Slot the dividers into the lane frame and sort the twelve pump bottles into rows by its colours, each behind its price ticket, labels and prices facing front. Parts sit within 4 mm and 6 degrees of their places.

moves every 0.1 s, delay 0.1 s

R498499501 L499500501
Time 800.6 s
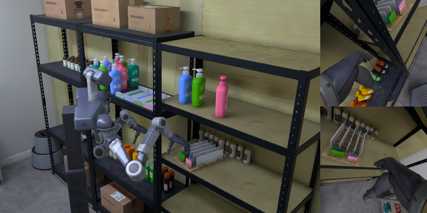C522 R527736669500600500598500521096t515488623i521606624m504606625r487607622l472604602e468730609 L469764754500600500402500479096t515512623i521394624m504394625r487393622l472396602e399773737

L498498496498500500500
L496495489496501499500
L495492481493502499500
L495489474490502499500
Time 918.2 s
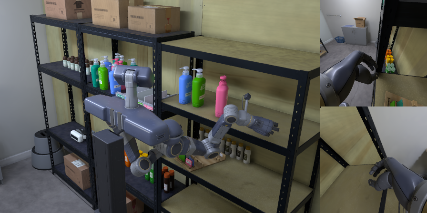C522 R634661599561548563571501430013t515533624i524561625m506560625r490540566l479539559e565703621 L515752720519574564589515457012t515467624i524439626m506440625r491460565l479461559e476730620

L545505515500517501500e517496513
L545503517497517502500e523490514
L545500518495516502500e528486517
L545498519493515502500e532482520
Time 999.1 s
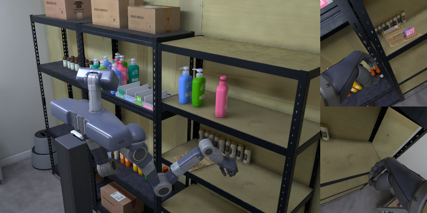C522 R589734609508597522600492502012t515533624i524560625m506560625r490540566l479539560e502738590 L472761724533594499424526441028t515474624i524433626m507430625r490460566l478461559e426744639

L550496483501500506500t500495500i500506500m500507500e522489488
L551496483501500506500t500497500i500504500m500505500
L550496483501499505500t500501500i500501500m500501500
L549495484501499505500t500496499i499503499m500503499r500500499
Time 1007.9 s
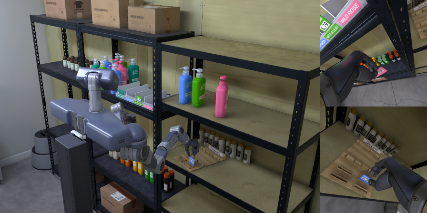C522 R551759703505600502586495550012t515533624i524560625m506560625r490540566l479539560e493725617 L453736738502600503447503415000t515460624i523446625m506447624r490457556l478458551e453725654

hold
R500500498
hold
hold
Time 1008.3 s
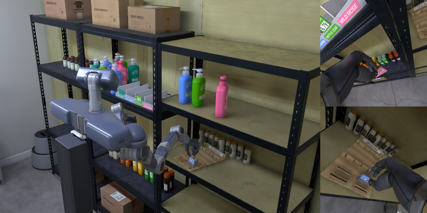C522 R551759702505600502586495550012t515533624i524560625m506560625r490540566l479539560e493725617 L453736738502600503447503415000t515460624i523446625m506447624r490457556l478458551e453725653

R501500499499500502500
R503502500497500505500
R505504501496500507500
R505505501496500508500
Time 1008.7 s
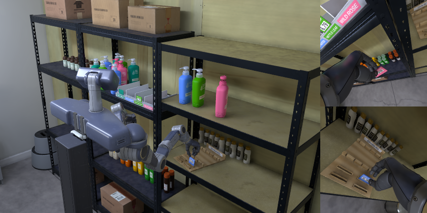C522 R552761703498600498586503550012t515533624i524560625m506560625r490540566l479539560e495721620 L453736738502600503447503415000t515460624i523446625m506447624r490457556l478458551e453725653

R503509500497500506500
R500513499498500504500
R498513498
R498510497
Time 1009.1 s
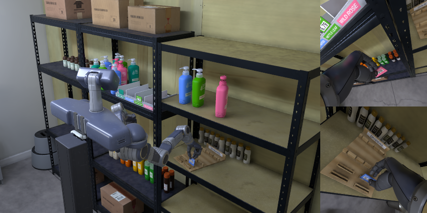C522 R553766703491599495586510550012t515533624i524560625m506560625r490540566l479539560e498717622 L454736738502600503448503415000t515460624i523446625m506447624r490457556l478458551e453725653

R498507497
R499502498
hold
hold
Rt500503500i500496500m500496500
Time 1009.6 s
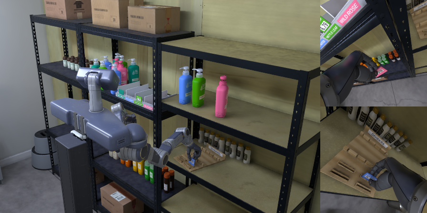C522 R552768703491599495586510550012t515533624i524560625m506560625r490540566l479539560e497718622 L453736738502600503447503415000t515460624i523446625m506447624r490457556l478458551e453725653

hold
Rm500496500
Rt500503500i500496500m500496500
Ri500496500m500496500
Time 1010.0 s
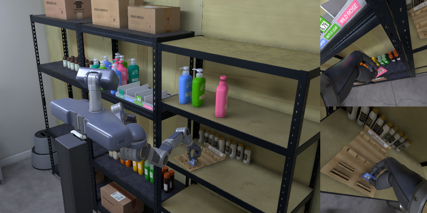C522 R552768703491599495586510550005t515536624i524556625m506556625r490540566l479539560e497718622 L453736738502600503447503415000t515460624i523446625m506447624r490457556l478458551e453725653

Rt500503500i500496500m500496500
Rt500503500i500496500m500496500
Rt500503499i499499499m500499499
Rt501509497i499497499m500497498r500500498l500501498
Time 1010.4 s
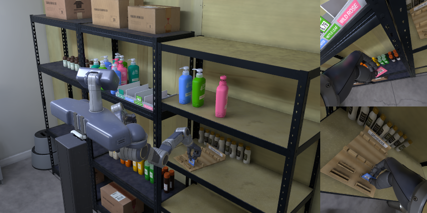C522 R552768703491599495586510550000t515537624i524553625m506553625r490540566l479539560e497718622 L453736738502600503447503415000t515460624i523446625m506447624r490457556l478458551e453725653

Rt501515494i498495497m499495496r500500497l500500497
Rl501500497
Ri498493497m499493497r500500497l501500497
Rr500500497
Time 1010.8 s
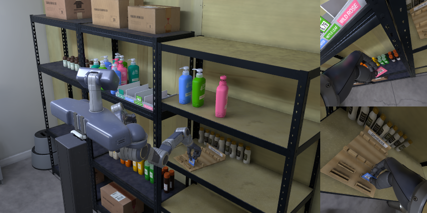C522 R552768703491599495586510550000t515540623i523553625m506553624r490540563l479539556e497718622 L454736738502600503447503415000t515460624i523446625m506447624r490457556l478458551e453725653

Rl500500498
Rr500500497l500500498
R500497498 L498497501501501499500
R500491498r500501497l500501498 L494491506503501498500
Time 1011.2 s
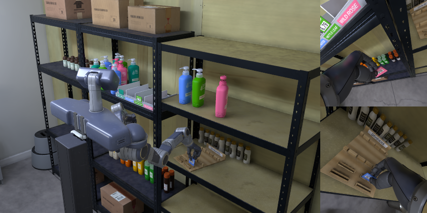C522 R553768703491599495586510550000t515540623i523553625m506553625r491540559l479539554e497718622 L453736739503600503447504415000t515460624i523446625m506447624r490457556l478458551e453725654

R497485498 L490487513504502497500
R492482495500499500500 L487485521504502495500e505486527
R486482491501497499500r499501499l500501499 L487487528503502494500
R478481487502496497500 L491493532500501495500
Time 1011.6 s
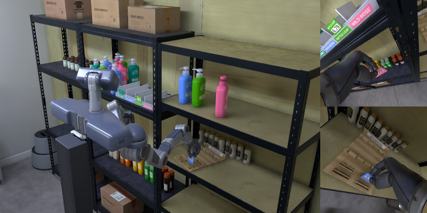C522 R550760701492600496585509552000t515540623i523553625m506553625r490541557l479540552e495721620 L449730748509599508445512417000t515460624i523446625m506447624r490457556l478458551e455720665

R471480482502495497500 L494496530498501496500
R466479478502494497500r500501499l500501499 L495494524497503496500
R463477477502493498500 L495488516497506497500
R461474476500491500500 L494479506498509498500
